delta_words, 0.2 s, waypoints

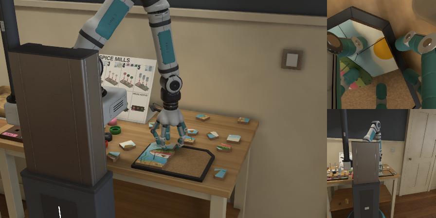R 22 746 1393, -1 100 -1, 99 1 -15, 72, tips 0 -44 147, 42 -14 147, 26 35 146, -26 35 147, -42 -14 147. Base. Camera 781, 0 40 92, 100 1 0

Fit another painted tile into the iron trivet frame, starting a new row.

R up 9 close 6t500503499i497501500m498498500r502497499l503501499 B500500500
